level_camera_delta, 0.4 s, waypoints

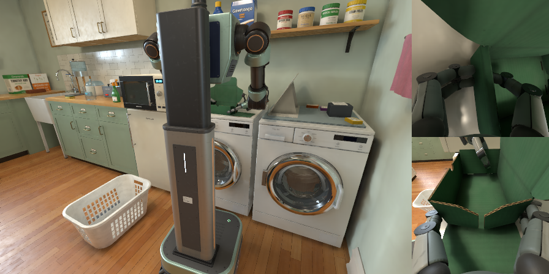R 197 312 1417, -77 40 49, 52 -3 85, 126, tips 0 -74 145, 12 79 144, -12 75 145. L 51 321 1552, 55 80 25, 71 -28 -65, 18, tips 0 19 129, 12 -16 129, -12 -16 129. Base. Camera 1195, -1 35 94, 100 3 0

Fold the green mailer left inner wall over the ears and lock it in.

R501501499500499500493t500508503i500494503m500490504 L500496500496500494485t500486492i500509496m500510495 B500500500
